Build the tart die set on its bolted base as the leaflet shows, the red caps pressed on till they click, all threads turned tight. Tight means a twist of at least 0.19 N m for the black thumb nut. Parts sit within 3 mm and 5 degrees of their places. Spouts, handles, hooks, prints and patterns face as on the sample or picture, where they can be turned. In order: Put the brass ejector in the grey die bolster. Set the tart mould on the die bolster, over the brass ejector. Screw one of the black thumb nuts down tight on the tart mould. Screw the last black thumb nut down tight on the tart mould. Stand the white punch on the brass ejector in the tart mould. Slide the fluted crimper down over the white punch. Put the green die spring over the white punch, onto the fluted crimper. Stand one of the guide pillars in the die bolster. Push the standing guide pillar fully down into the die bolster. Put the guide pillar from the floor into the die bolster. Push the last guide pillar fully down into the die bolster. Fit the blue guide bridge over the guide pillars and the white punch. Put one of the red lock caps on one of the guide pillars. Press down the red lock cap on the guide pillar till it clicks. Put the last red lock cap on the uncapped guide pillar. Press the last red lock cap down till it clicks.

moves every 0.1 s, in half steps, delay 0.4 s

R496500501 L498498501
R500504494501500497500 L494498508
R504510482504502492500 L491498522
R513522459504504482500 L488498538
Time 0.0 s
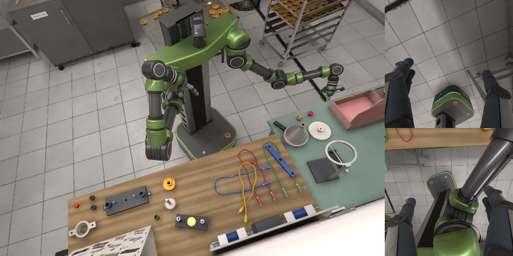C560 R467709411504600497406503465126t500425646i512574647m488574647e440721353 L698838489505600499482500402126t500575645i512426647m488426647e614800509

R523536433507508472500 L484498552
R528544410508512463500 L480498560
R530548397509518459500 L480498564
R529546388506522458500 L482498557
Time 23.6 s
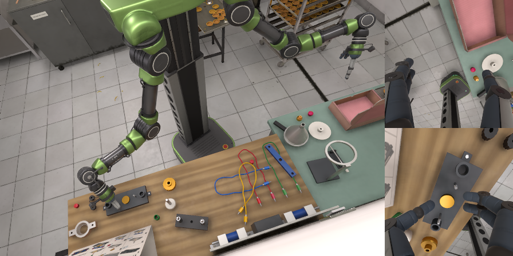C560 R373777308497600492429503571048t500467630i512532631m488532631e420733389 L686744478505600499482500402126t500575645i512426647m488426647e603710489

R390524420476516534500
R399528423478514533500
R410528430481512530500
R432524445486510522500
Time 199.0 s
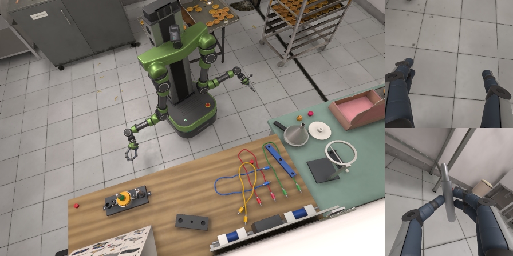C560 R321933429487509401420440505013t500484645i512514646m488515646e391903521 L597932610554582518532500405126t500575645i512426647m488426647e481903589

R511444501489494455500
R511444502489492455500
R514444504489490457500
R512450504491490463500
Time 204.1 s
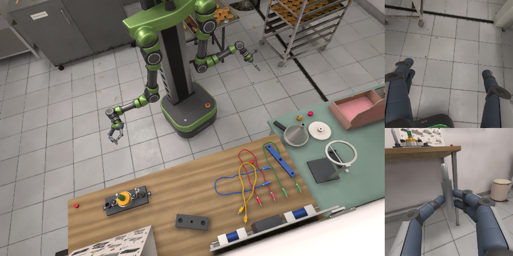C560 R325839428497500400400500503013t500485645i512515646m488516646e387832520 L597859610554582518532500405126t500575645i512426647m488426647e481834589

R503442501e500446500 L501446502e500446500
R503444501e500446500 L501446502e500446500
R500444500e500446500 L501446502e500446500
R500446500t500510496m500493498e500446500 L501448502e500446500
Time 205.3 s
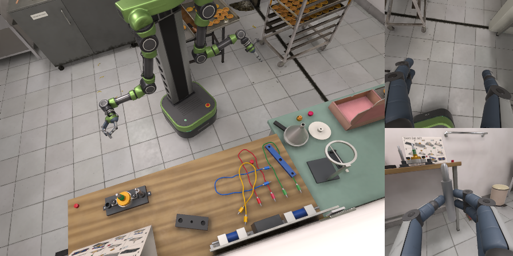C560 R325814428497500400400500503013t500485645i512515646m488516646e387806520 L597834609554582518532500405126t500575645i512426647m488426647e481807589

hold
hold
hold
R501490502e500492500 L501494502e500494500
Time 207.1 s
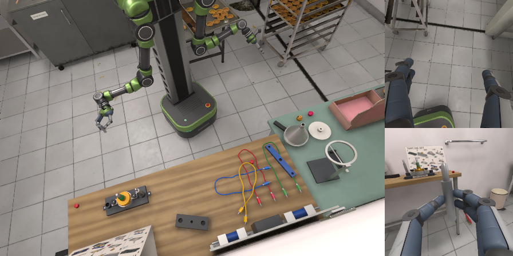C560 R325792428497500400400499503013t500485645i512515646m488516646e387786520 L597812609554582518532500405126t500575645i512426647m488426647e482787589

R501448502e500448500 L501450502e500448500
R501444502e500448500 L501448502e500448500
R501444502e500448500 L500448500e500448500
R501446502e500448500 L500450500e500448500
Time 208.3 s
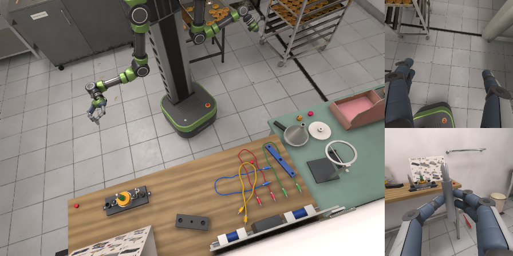C560 R325766428497500400400500503013t500485645i512515646m488516646e387760520 L597787609554582518532500405126t500575645i512426647m488426647e481761589

R503446501e500448500 L501448502e500448500
R503448501e500448500 L501450502e500448500
R503454501e500448500 L501456502e497446499
R501462502e497450499 L501466502e497450499
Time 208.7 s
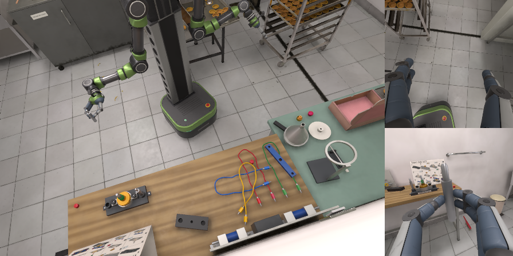C560 R325757428497500400400500503013t500485645i512515646m488516646e387751520 L597778609554582518532500405126t500575645i512426647m488426647e481752589

R501474502e497464499 L501478502e497464499
hold
hold
hold
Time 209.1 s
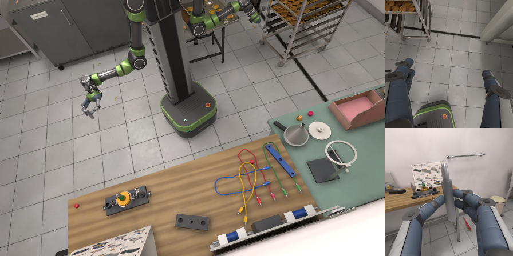C560 R325750428497500400400500503013t500485645i512515646m488516646e387742520 L597770609554582518532500405126t500575645i512426647m488426647e481744589

hold
B503499500
B509497500
B518494500
B527490500
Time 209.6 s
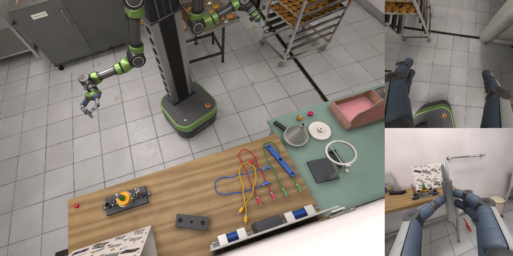C560 R325748428497500400400500503013t500485645i512515646m488516646e387738520 L597768609554582518532500405126t500575645i512426647m488426647e481739589

B535487501
B542485501
B548483501
B554481500
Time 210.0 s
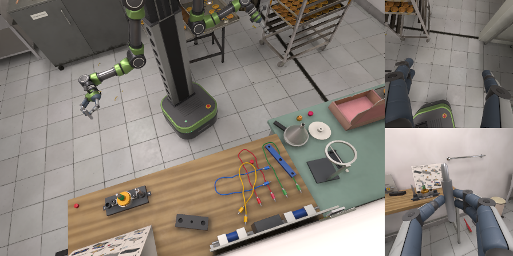C560 R326747425497500400400500503013t500485645i512515646m488516646e388738516 L598768606554582518532499405126t500575645i512426647m488426647e482739586

B559479501
B563478501
B566477501
B567476500
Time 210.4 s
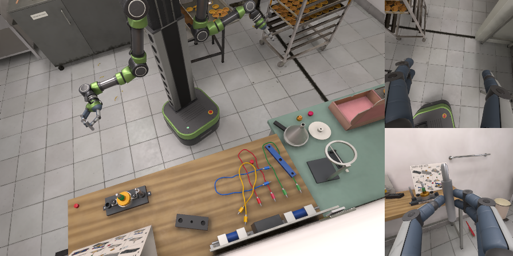C560 R332747404498500400400500502013t500485645i512515646m488516646e394738499 L604768586554582518532500405126t500575645i512426647m488426647e487739569

Rm500492497 B568476501
B568476501
B566477501
R501496504 B563477501
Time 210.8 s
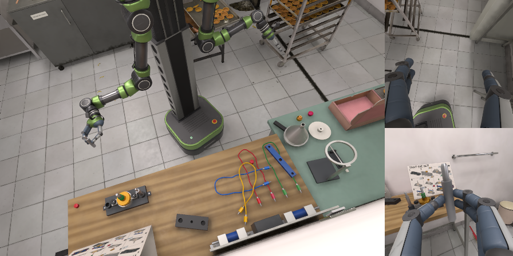C560 R341747377498500400400500502013t500485645i512515646m488516646e402738472 L612768559554582519532500405126t500575645i512426647m488426647e495739542

B559479501
B555480501
B549483500
B543485500
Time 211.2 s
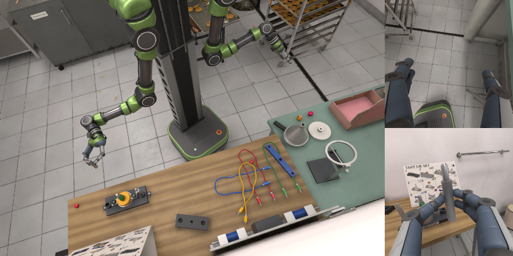C560 R350748347498500400400499502013t500485645i512515646m488516646e411738443 L621768530554582519533500405126t500575645i512426647m488426647e504739513

B535488500
B528490501
B519493501
B511496500
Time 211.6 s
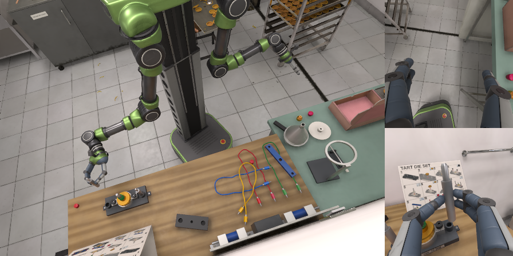C560 R358748324498500400400499502013t500485645i512515646m488516646e418738419 L628768508554582519533500406126t500575645i512426647m488426647e511739489

hold
hold
hold
hold
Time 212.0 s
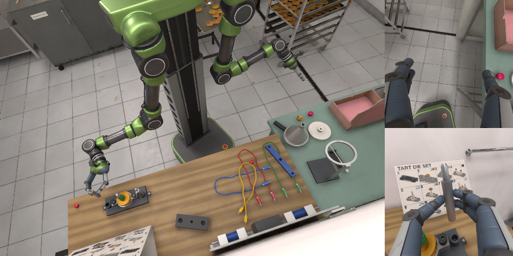C560 R361748313498500400400499502013t500485645i512515646m488516646e422738406 L631768497554582519533500406126t500575645i512426647m488426647e515739477

hold
R502510493500498500500
R498524488501496497500
R495546480502494495500
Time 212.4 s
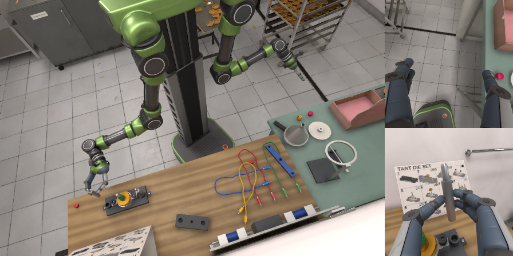C560 R361747314498500400400500502013t500485645i512515646m488516646e423738406 L631768498554582519533500406126t500575645i512426647m488426647e516739476

R494562477502494495500
R497572478503494497500
R499574484
R500572494
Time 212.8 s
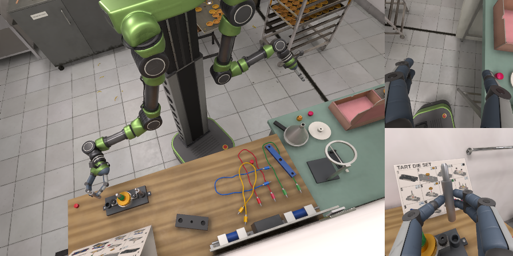C560 R361750312500500400400500500013t500485645i512515646m488516646e422738405 L631768497554582519533500406126t500575645i512426647m488426647e516739476

R500568500
R501554502
R501540502
hold
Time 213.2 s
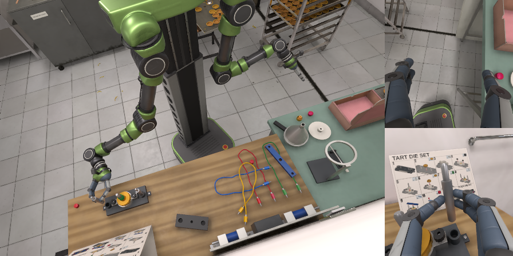C560 R360762308503501400400502497013t500485645i512515646m488516646e415735401 L631768497554582519533500406126t500575645i512426647m488426647e516739476

hold
R503500503
hold
hold
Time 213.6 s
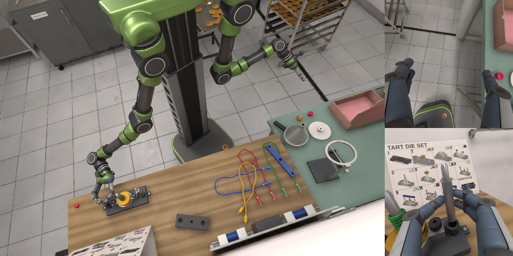C560 R360771308503501400400502497013t500485645i512515646m488516646e411733399 L631768497554582519533500406126t500575645i512426647m488426647e516739476

R501498502
hold
hold
hold
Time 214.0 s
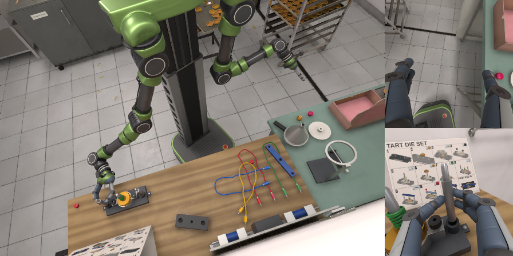C560 R360772308503502400400502497013t500485645i512515646m488516646e410733398 L631768497554582519533500406126t500575645i512426647m488426647e516739476

hold
hold
R501496504
hold
R501496504
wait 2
R501500502499500498500t500516493i500486495m500488496
R501504502t500519491i500483493m500486494
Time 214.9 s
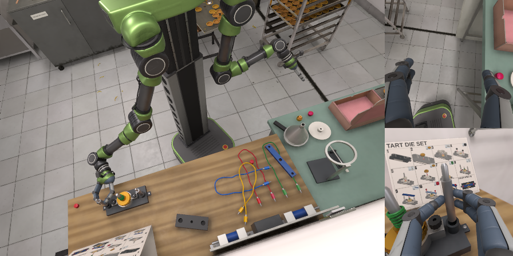C560 R360772308503502400400502497013t500485645i512515646m488516646e410733399 L631768497554582519533500406126t500575645i512426647m488426647e516739476

R501508502497502499500t500520491m500485494
R501510502i500482493
R501512502t500519491
R501512502500500500500
R501512502
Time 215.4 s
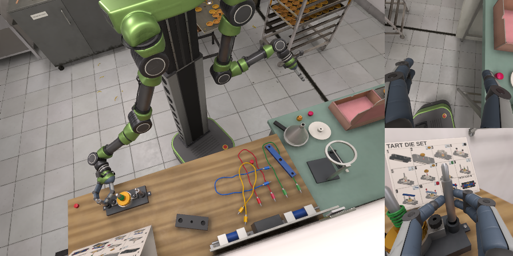C560 R360772308503502400400503497013t500486645i512515646m488516646e410733398 L631768497554582519533500406126t500575645i512426647m488426647e516739476

R501512502
R501514504
R501498502500500500500
R501496502502500499500
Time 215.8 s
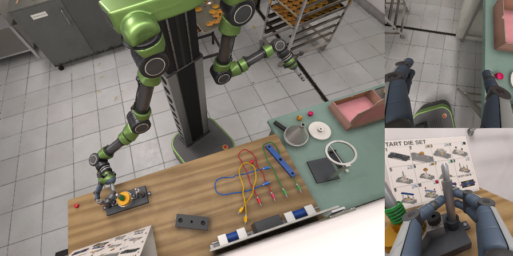C560 R360775308502501400400503498012t500486645i512515646m488516646e409732398 L631768497554582519533500406126t500575645i512426647m488426647e516739476

hold
R501498502
hold
hold
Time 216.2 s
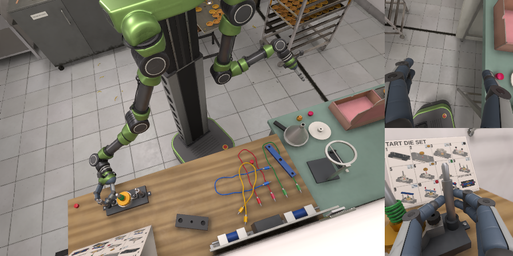C560 R360775308502500400400503498012t500486645i512515646m488516646e407731397 L632768497554582519533500406126t500575645i512426647m488426647e516739476

R501502504
R501504504t500526486i500476489m500479491
R501508504t500528484i500474487m500478490
R501510504
R501514504t500528484m500477489
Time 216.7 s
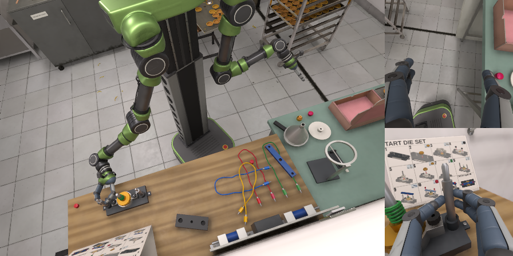C560 R360775308502501400400503498012t500486645i512515646m488516646e408732397 L631768497554582519533500406126t500575645i512426647m488426647e516739476

R503516501
R503516501
hold
hold
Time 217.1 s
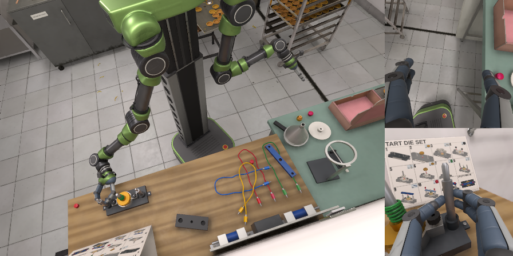C560 R360775308502500400400503498012t500486645i512515646m488515646e407731397 L632768497554582519533500406126t500575645i512426647m488426647e516739476

R502516499
R504520499
hold
Rt500529483i500475489
hold
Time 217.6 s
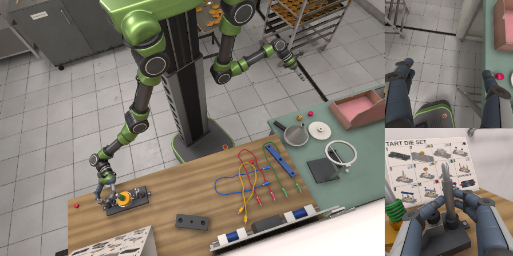C560 R360775309502499400400502498012t500486645i512515646m488515646e407731397 L632768497554582519533500406126t500575645i512426647m488426647e516739476

hold
R502520499
R502522499
hold
